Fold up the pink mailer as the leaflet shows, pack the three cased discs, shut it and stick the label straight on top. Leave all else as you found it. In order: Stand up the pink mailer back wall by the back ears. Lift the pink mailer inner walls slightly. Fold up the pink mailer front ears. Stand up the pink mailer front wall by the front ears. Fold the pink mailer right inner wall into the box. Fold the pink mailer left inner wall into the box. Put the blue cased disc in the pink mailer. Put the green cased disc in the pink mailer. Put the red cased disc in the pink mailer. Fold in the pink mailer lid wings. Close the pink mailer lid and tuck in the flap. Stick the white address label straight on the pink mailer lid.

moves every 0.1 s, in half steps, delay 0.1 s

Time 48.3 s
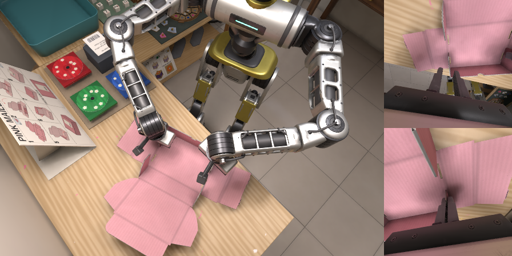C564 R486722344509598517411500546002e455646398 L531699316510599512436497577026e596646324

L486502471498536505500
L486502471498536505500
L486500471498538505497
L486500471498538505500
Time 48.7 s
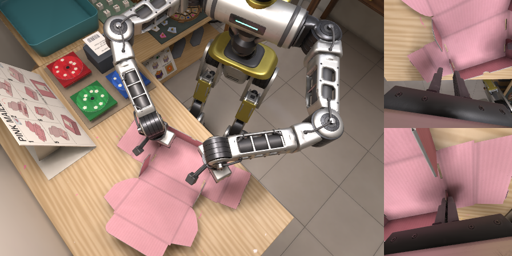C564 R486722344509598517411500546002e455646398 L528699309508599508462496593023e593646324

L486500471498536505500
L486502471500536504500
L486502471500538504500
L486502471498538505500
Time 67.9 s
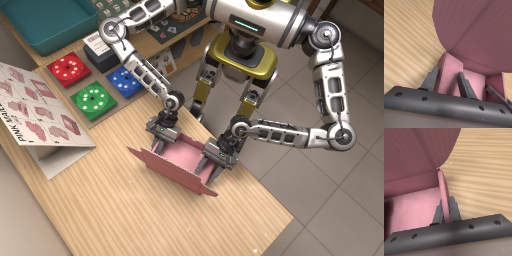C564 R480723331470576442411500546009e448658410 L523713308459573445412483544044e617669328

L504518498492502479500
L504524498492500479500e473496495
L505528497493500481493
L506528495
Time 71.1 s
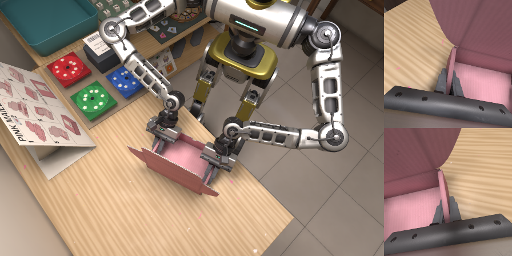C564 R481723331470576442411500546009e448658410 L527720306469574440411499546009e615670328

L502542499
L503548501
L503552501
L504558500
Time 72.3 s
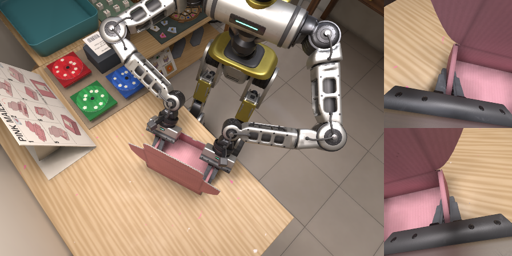C564 R481723332470575441411500546022e447658410 L527723306470575442411499546021e614671329

R498414501499500503504e487452504 L501490497498500501500
R495414518509506505500e490442498 L503492505509500496500
R492434538518512509505 L505500515523500488500
R487460551524514513500 L508508521530500483500
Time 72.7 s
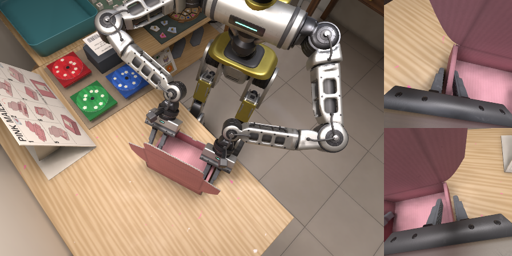C564 R480707334467576445412496548031e445648411 L527722307472580447411500546021e613669328

R486476556529516513505 L511512522531500482500
R485482561529518514500 L512512523532500484500
R487484560529518514505 L512512523534500483500
R488484562529518514500 L511510522534500483500
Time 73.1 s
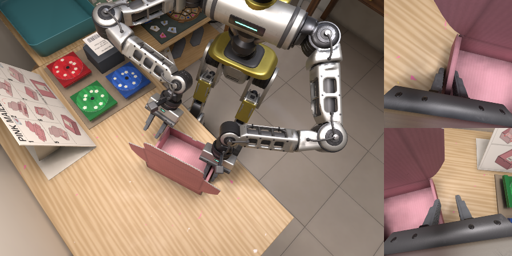C564 R477701346453581465420478555041e447644408 L530725312483593467411500546021e610667327

R488484562531518514503e512470483 L510508520532500484500e487498500
R486486563531518514500e513460482 L507506514520500490500e487492497
R486492563529518514500e515460481 L503504505507500496487
R485498563529518514500e516462483
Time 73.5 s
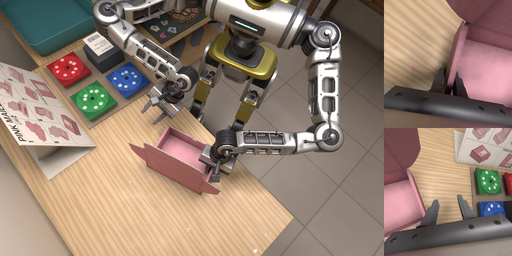C564 R474698361441580493432455558044e449637405 L531726315492599485411500546019e608666327

R485500565529518514500e520462481
R485504565529518514500e517460485
R485506565529518514500e523462480
R485508568529518514500e522468482
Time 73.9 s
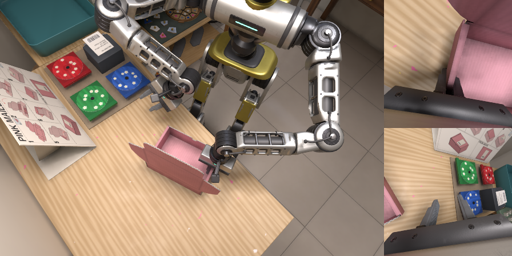C564 R471698374434574515443438555044e453628401 L531726315492599485411499546009e608666327

R485508568529518514500e524472481
R484518566529516513500e522490480
R481530561526516512500e512514483
R477552552520512508500
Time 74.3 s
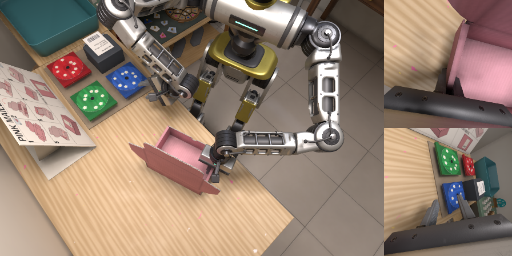C564 R468701388430561537457422546044e457626398 L531726315492599485411499546009e608666327

R474562537513508505500
R484542521
R495516507
R500502500500500500500
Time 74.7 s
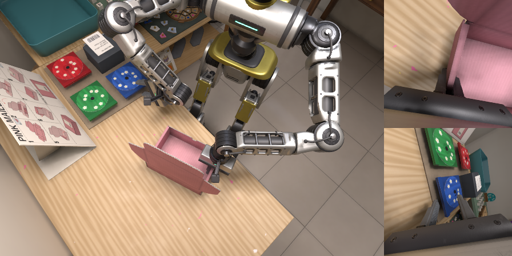C564 R464711395430555546462417542044e456633397 L531726315492599485411499546009e608666327

hold
hold
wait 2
L501500502
hold
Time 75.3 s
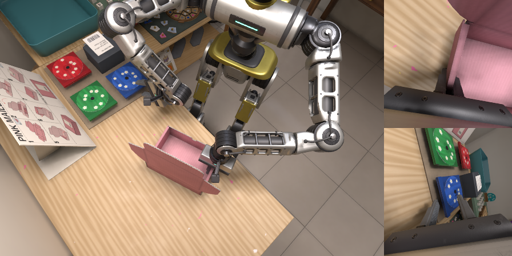C564 R464711395430555546462417542044e456633397 L531726315492599485411499546009e608666327

hold
hold
R487524511500500500495
R475548521
R469548529500500500496
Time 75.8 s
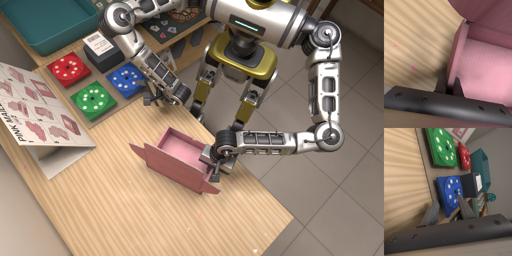C564 R461716397430555546462417541039e455636398 L532726315492599485411499546009e608666327

R472532529
R480518523500500500495
R487510513
R496506504500500500493
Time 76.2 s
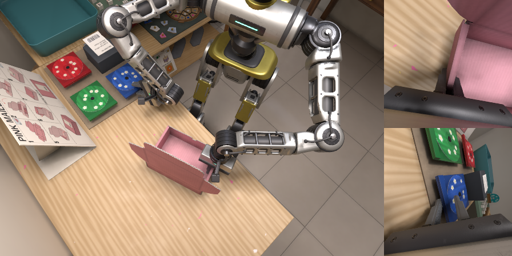C564 R457720401430555546462417541030e452638401 L531726315492599485411499546009e608666327

R499504503
R500504500500500500493
R500502500
hold
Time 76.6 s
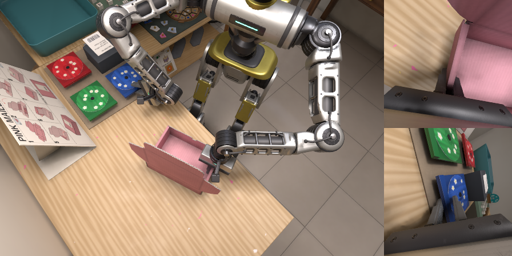C564 R456721402430554547463416541023e452639401 L532726315492599485411499546009e608666327

R500502500
R500496500497500499493
R500488500497500499504
R498484501e495476507
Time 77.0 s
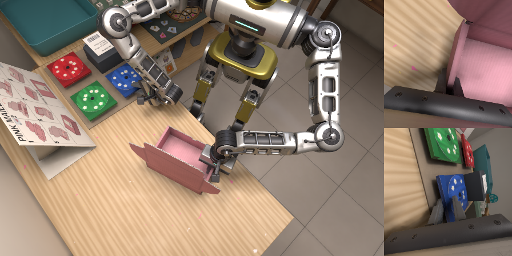C564 R456720402429553547463416540021e452638401 L532726315492599485411499546009e608666327

R498480501496502497504
R497476504497502499504
R496476504499500498504
R495476507500500500504
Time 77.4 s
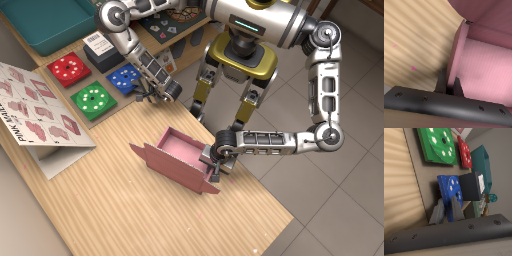C564 R456715402430554546463417541017e451633403 L531726315492599485411499546009e608666327

R493474508500500500504
R491470509500500500504
R493464508499500498504
R502444499497500499504
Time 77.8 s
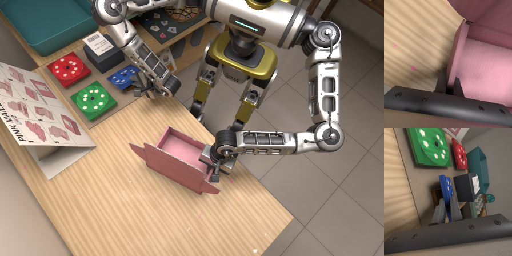C564 R454708404430555546463417541010e449628407 L531726315492599485411499546009e608666327

R508428489498500501504
R508448489
hold
R500498500
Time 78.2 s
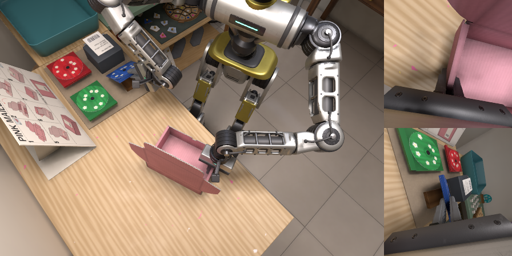C564 R455698403430555546463417542010e448622410 L531726315492599485411499546009e608666327

hold
R501494497
R505462487497498495500
R509432469492494488500e499446534
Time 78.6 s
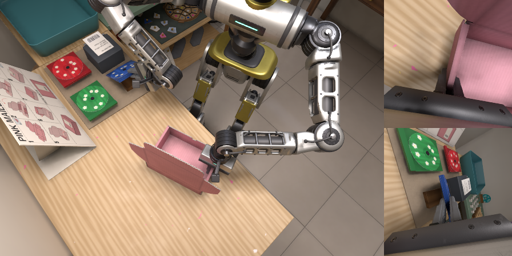C564 R456695402431556545461418542010e448620411 L531726315492599485411499546009e608666327

R517438449486492480500e501450533
R521460434480490474500e500468527
R523472424479488470500
R524476423477486471500
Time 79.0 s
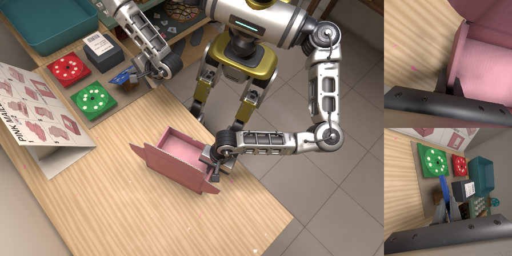C564 R460685389440573532444433549010e448612417 L531726315492599485411499546009e608666327

R525476425477488471500
R525474425477488471500
R524472423477488471500
R524472423477486471500
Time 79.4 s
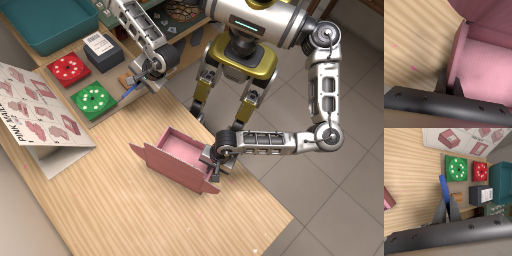C564 R466678370457590511426459553010e447611420 L531726315492599485411499546009e608666327

R525474425479486470500
R526474427479488470500e500500500
R528474426477488471500
R531474427477488471500
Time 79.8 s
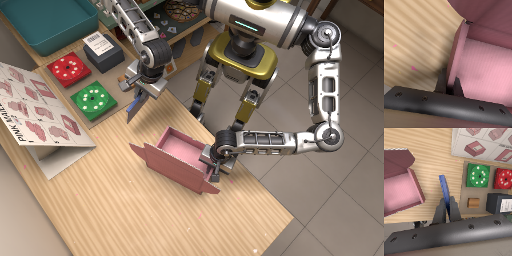C564 R472673354478597492414484549010e447612420 L532726315492599485411499546009e608666327

R533484432479490470500
R537494439478494469500
R543506447480496468500
R548516454481498467500
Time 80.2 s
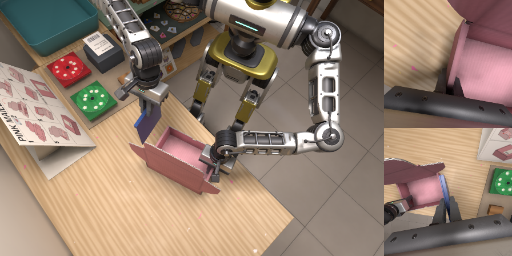C564 R479672343499598479412509546010e446617418 L531726315492599485411499546009e608666327

R551524459481498467500e491532495
R553530463480500465500e490534498
R554530464480500465500
R554532464483500466500
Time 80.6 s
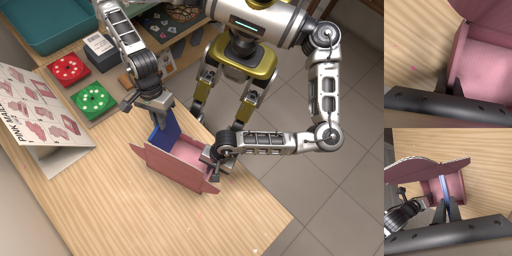C564 R490678334523591465417537543010e444624417 L531726315492599485411499546009e608666327

R548552467483500466500
R545574469482500469500
R539590474483500470500
R536592478487500473500e501574493
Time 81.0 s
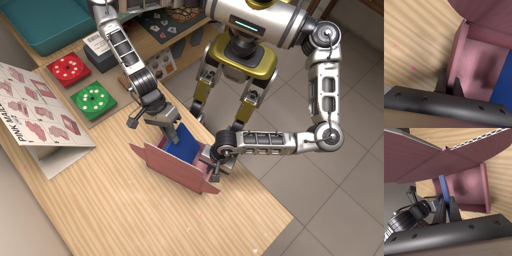C564 R500692328543578455429560537010e443638415 L531726315492599485411499546009e608666327

R529574481490500480500e504556494
R522554489495500489510e506534490
R504544498503500505503
R487544509511500522510
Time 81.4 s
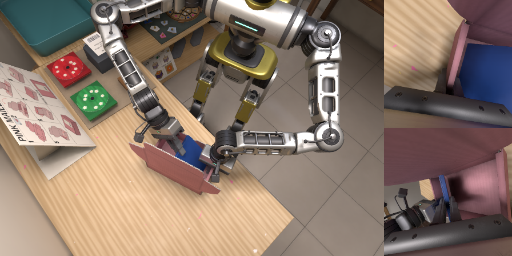C564 R504705325549573453434566534013e444647413 L531726315492599485411499546009e608666327

R478544511515500530500
R479550512518500531515
R484554508515500530500
R489558505514500529517
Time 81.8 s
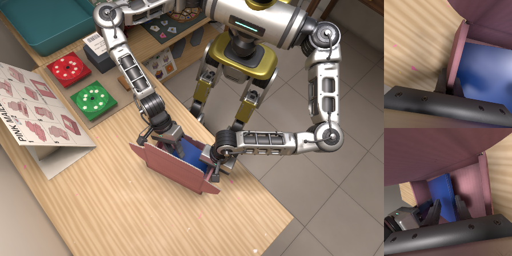C564 R500716327531587461421546540035e448643407 L532726315492599485411499546009e608666327

R493552504514500529500
R492534506513500527500e530484461
R488482512509500518500
R487432520
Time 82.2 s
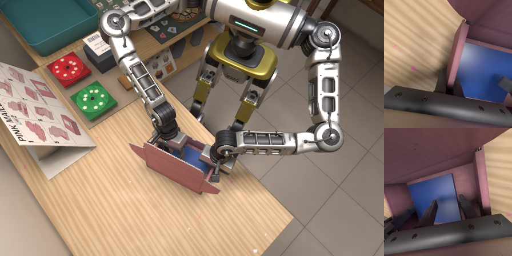C564 R498721329515594469414528544052e453640400 L531726315492599485411499546009e608666327

R488406526
R486410527503500501500
R469440527510504511500e494454519
R450470529518508522497
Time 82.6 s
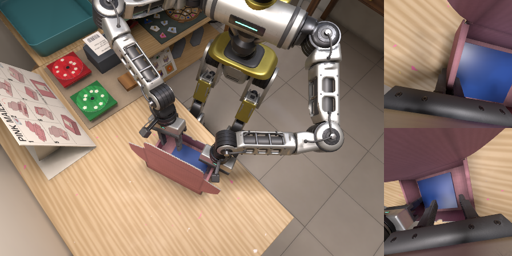C564 R494704334511595472414523545052e449630407 L531726315492599485411499546009e608666327

R442486531520508528500
R439488530522508527500
R439488530523510529500
R440486532521510530497
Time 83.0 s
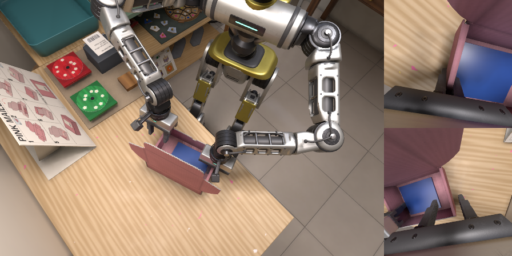C564 R481701341490599487415498553049e450624406 L531726315492599485411499546009e608666327

R440486532521510530500e515474490
R439486530522510527500e515476490
R440490532522508527500
R438494533521508530500
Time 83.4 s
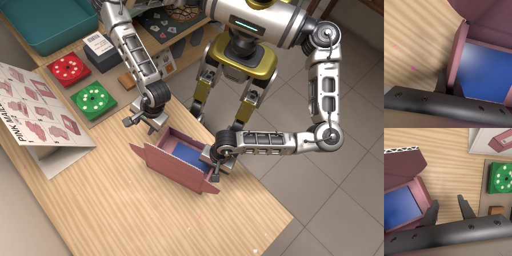C564 R468698348470595504422472556046e453620405 L531726315492599485411499546009e608666327

R436500534521508530500
R435502532521510530500
R435504535522510527500e502516490
R435506535522510527500e498522492
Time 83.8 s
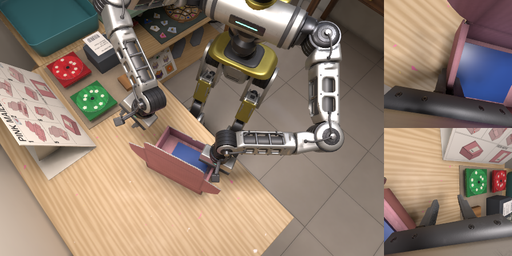C564 R453698356449583524436446554046e454621403 L532726315492599485411499546009e608666327

R433506536521508530500
R435508535521508530500
R437516536520508528500
R442528536519508524500
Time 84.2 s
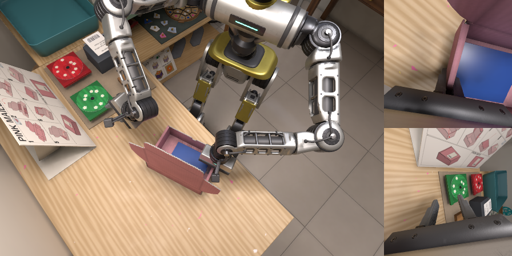C564 R440700363437568537451428548046e455625400 L531726315492599485411499546009e608666327

R453548537513506518500
R467560532508504512500e492552497
R483542520505502506500e491538504
R495516507
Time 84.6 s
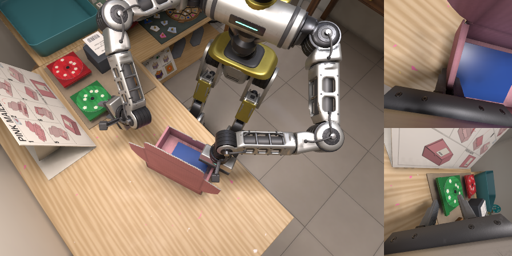C564 R433710369432559544460420544046e453634399 L531726315492599485411499546009e608666327

hold
hold
R490526512497500499495
R478550524e479540521
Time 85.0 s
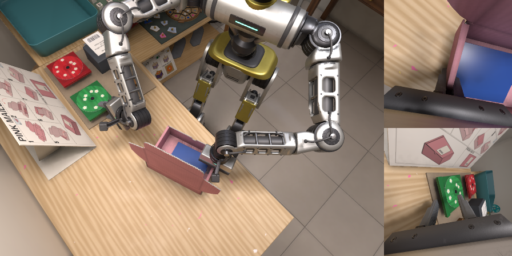C564 R432712370432559544460420545041e453636400 L532726315492599485411499546009e608666327

R473552531499500498495e474544529
R476534528e479528526
R483518520498500501495e488512517
R488510512e491506513
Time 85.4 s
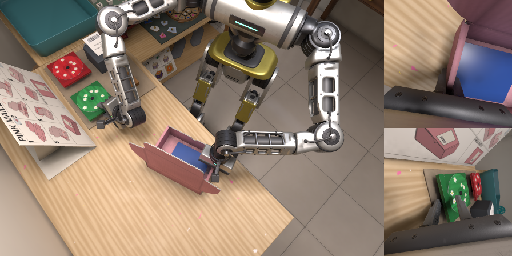C564 R427720375432559544460420545031e449642405 L532726315492599485411500546009e608666327

R494506505500500500493
hold
R500502500500498500493
hold
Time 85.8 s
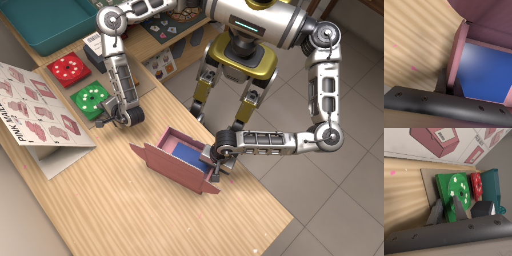C564 R426721376432559544460420545024e448643406 L532726315492599485411499546009e608666327

hold
hold
R500496500499500498493
R500488500497500499504
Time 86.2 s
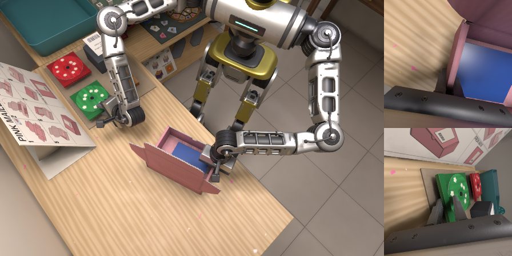C564 R426720376431558544460419544023e448643405 L532726315492599485411499546009e608666327

R498482501496500497504
R497478504496500497504
R496476504497502499504
R496476506499502498504
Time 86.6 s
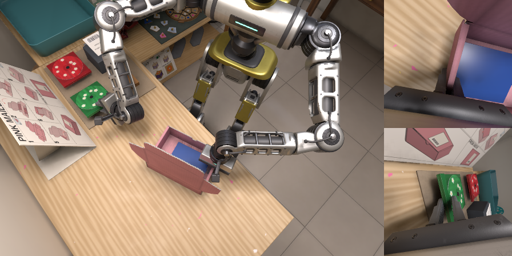C564 R426716377432559544460420545018e447640408 L532726315492599485411499546009e608666327

R495472507499500498504
R491470509499500498504
R489468510500500500504
R491462509500500500504
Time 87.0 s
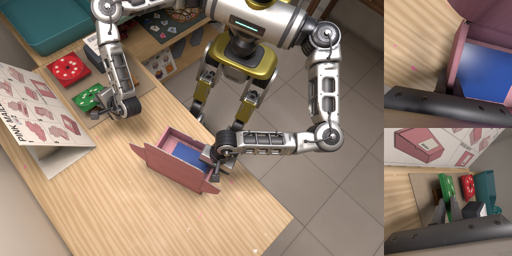C564 R424709379432559544459420545012e445636412 L531726315492599485411499546009e608666327

R500442500498500501504e496462515
R509428491500500500504e502456508
R509446491
hold
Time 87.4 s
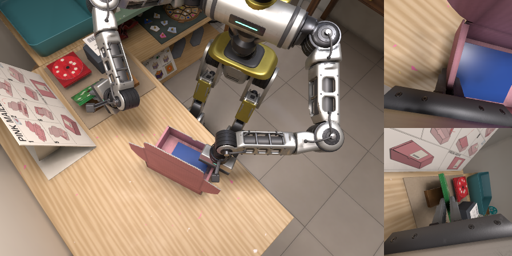C564 R425697378432559543459420545010e444628414 L532726315492599485411499546009e608666327

R500498500500500500504
hold
hold
R518488487490496489500
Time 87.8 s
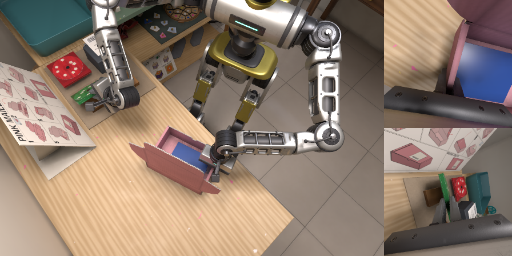C564 R425697378432560543459421545010e444628414 L531726315492599485411499546009e608666327

R538474472482490478500
R548464465480486472500
R550466466479486470500
R550466466479488470500
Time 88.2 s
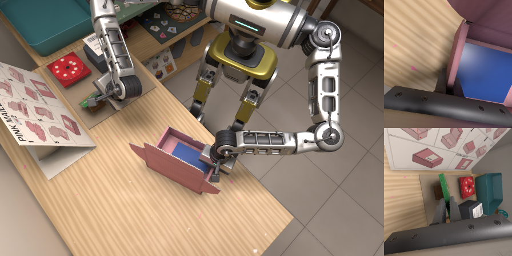C564 R434691371442577528441437551010e443624420 L531726315492599485411499546009e608666327

R548466465477488471500e495480527
R548466465478488473500
R550464466478486473500
R550464466479486470500
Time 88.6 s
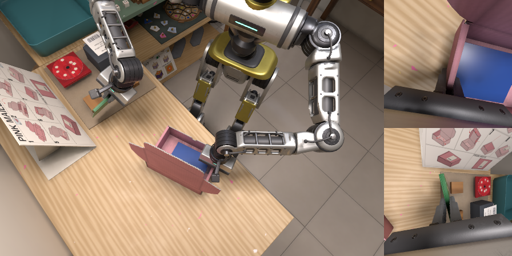C564 R445683364458590509425460553010e442621425 L531726315492599485411499546009e608666327

R550464466479486470500
R550464466479488470500
R554466464479488470500
R558474460479490470500e498500505
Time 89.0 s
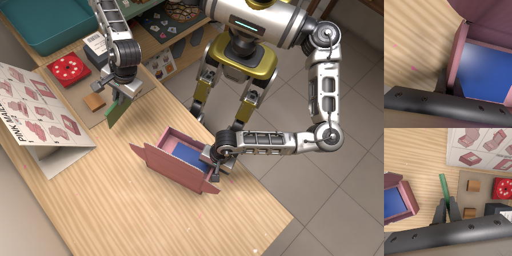C564 R456676357479597491414486550010e440621429 L531726315492599485411499546009e608666327

R564484457479492470500e499504498
R573494453478494469500e500510491
R579508452480496468500e501514484
R585516447481498467500
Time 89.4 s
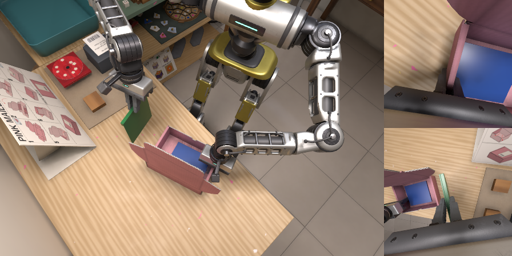C564 R471674347502597475412514546010e441623427 L531726315492599485411499546009e608666327

R589522445483500466500
R589524445482500464500
R587528446480500465500
R578542450481500467500e505542471
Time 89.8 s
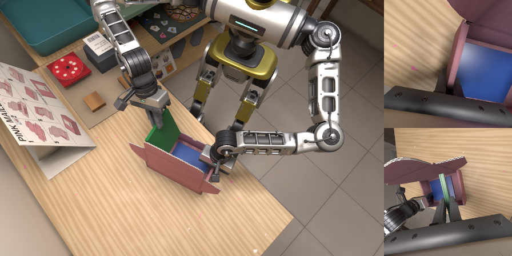C564 R492680334529588461420544541010e442630419 L531726315492599485411499546009e608666327

R567560455483500466500e503552479
R554578464483500466500e500570487
R541588471483500470500e500576496
R530574480488500479500e503560496
